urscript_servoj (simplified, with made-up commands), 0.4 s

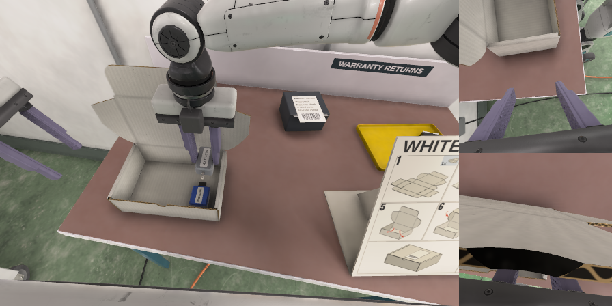R joints 105 -1 -102 85 106 -80 86, 406 71 125, 0 -1 -100, -5 -100 1, 37. L joints 100 84 -100 103 110 -84 -76, 388 384 119, -1 -34 -94, -100 5 0, 70. Torso joints 384. Head 3 53. Camera 144 4 494, 60 3 -80, 5 -100 0
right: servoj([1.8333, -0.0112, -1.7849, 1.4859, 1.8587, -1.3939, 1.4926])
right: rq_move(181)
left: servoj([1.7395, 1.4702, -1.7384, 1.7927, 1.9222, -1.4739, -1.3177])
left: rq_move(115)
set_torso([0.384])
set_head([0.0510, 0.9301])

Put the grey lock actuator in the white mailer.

right: servoj([1.7793, -0.2243, -1.7867, 1.2355, 1.8504, -1.3955, 1.4663])
right: rq_move(201)
left: servoj([1.7403, 1.4707, -1.7378, 1.7944, 1.9230, -1.4742, -1.3164])
set_head([0.0494, 0.9295])
